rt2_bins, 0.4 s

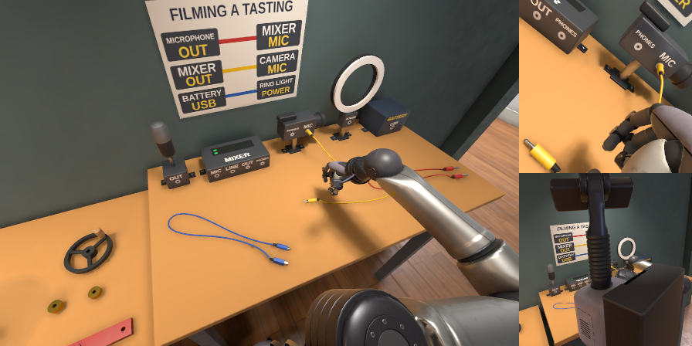R 313 -462 68, 7 12 -99, 88 -47 0, 12, tips 15 22 91, 15 57 91, 6 36 62, -9 34 55. Base. Head -38 46. Camera 112 -52 550, 55 -43 -72, -62 -78 0

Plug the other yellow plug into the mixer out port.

0 139 142 98 128 128 130 215 128 128 128 128 128 128 128 128 128 128 128 128 128 128 128 128 128
